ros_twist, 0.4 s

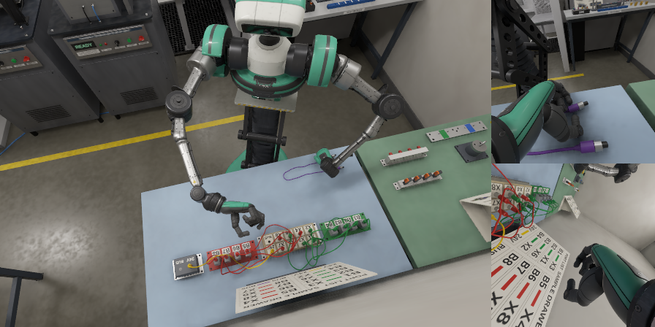R 667 67 1164, 76 63 -17, -64 77 0, 15, tips 17 26 107, 17 68 108, 6 43 74, -10 40 66, -21 39 59. L 152 358 846, -28 41 -86, 82 57 0, 14, tips 18 -26 106, 17 -68 107, 6 -43 74, -10 -40 66, -22 -39 60. Base. Camera 865 102 2021, -46 -12 -88, -20 98 -3

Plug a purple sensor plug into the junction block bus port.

right_twist: {linear: {x: 0.000, y: 0.000, z: 0.000}, angular: {x: 0.00, y: 0.00, z: 0.00}}
right_gripper: {position: 0.015}
right_thumb: {thumb_x: 0.000, thumb_y: 0.000, thumb_z: 0.000}
right_index: {index_x: 0.000, index_y: 0.000, index_z: 0.000}
right_middle: {middle_x: 0.000, middle_y: 0.000, middle_z: 0.000}
right_ring: {ring_x: 0.000, ring_y: 0.000, ring_z: 0.000}
right_little: {little_x: 0.000, little_y: 0.000, little_z: 0.000}
left_twist: {linear: {x: 0.000, y: 0.000, z: 0.000}, angular: {x: 0.00, y: 0.00, z: 0.00}}
left_gripper: {position: 0.007}
left_thumb: {thumb_x: -0.001, thumb_y: -0.003, thumb_z: 0.002}
left_index: {index_x: 0.000, index_y: 0.007, index_z: 0.002}
left_middle: {middle_x: 0.000, middle_y: 0.000, middle_z: 0.000}
left_ring: {ring_x: 0.000, ring_y: 0.000, ring_z: 0.000}
left_little: {little_x: 0.000, little_y: 0.000, little_z: 0.000}
cmd_vel: {linear: {x: 0.000, y: 0.000}, angular: {z: 0.000}}
